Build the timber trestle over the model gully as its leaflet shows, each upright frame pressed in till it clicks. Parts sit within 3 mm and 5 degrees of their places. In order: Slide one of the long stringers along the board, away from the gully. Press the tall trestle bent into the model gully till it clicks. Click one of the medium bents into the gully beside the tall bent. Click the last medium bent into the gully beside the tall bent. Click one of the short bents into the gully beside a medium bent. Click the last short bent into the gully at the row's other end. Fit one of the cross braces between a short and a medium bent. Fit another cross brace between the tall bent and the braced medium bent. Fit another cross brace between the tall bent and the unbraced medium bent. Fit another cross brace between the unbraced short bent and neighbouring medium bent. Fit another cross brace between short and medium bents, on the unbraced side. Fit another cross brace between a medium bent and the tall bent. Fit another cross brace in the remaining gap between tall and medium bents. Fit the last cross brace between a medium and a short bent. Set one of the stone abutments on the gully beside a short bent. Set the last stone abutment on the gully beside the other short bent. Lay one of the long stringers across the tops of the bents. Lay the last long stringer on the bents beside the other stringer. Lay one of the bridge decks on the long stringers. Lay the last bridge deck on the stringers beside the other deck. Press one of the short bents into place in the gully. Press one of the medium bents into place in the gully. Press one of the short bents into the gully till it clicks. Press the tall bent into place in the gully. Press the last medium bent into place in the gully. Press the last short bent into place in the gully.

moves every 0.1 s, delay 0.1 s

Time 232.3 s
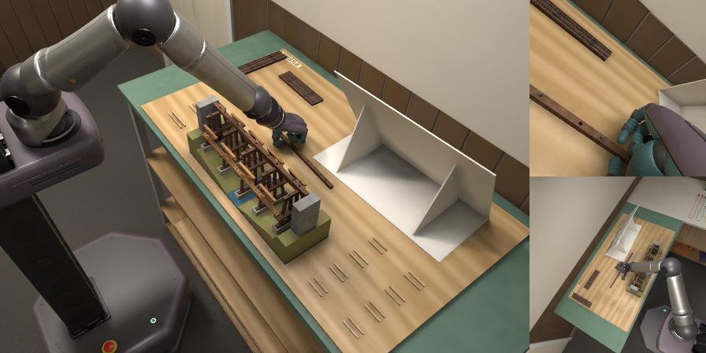C548 R517713478500600500585500553007t518531606i518562608m506544574r490540566l479539559e448592432

Rt500502500i500495500
Ri500495500
Rt500502500i500495500
Rt500498500i500499500
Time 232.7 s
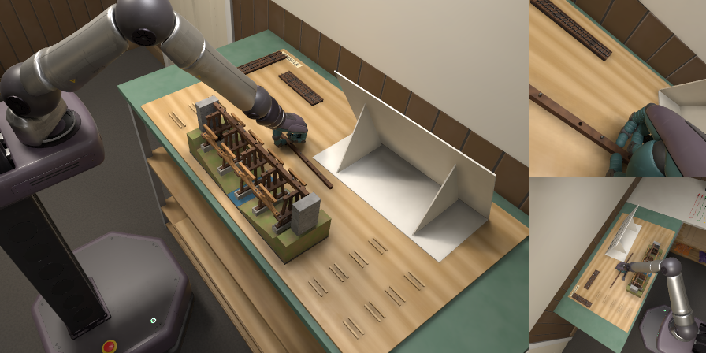C548 R517713478500600500585500553001t518534607i518557608m506544574r490540566l479539559e448592432

Rt500502498i500498498m500500499r500500499
Rt501505496i501495496m500500497r500500497l500500498
Rt501507496i501494496
Rm500500497r500500497l501500497
Rt500507497i501493497m500500497r500500497
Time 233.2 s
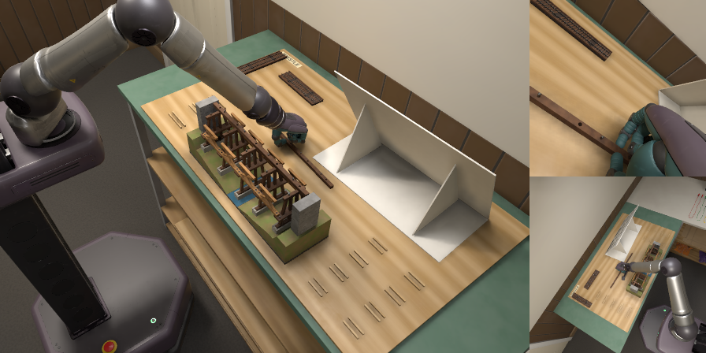C548 R517713478500600500585500553000t518535605i519556607m506544571r490540564l479539558e448592432

Rm500500497r500500497l501501498
Rt501507497m500500497r500500497l500500498
hold
Rm500500497r500501497l500500498
